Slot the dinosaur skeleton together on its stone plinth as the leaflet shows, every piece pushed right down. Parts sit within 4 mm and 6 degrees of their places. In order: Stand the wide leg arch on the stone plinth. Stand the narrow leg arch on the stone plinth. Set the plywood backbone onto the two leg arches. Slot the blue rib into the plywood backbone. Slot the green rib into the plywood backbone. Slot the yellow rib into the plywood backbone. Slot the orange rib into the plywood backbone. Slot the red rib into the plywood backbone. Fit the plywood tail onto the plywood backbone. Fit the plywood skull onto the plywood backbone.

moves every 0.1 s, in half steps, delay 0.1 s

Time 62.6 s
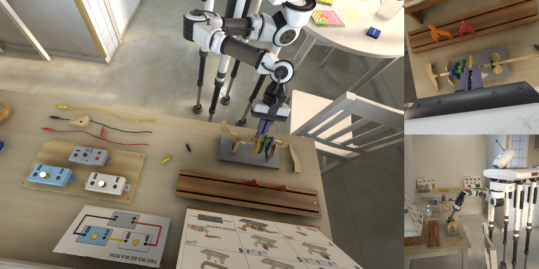C561 R563644328493588452401500515004e502603418

hold
R500496500
R500474500
R501450498502502501500
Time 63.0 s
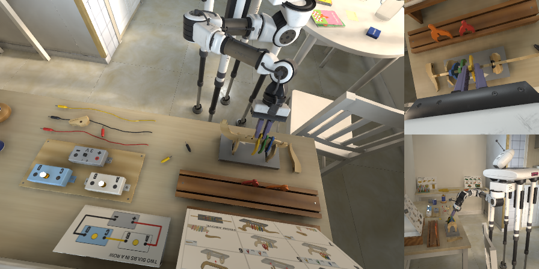C561 R563643328493588453401501515014e502602418

R504434491502510501500
R508434482501520498517
R513458471502530496500e519456447
R515486465503536497500e523460438
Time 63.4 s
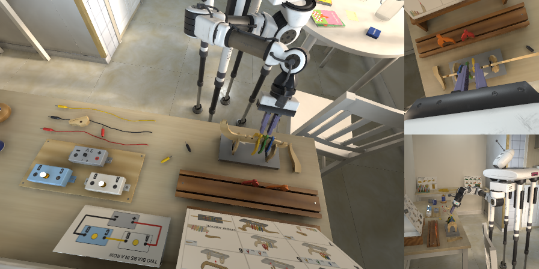C561 R564630326489588454403501525014e505593410

R516502463503538497500e530468432
R517504466502540496500e530474437
R517506466502540496500
R517504466503538497500
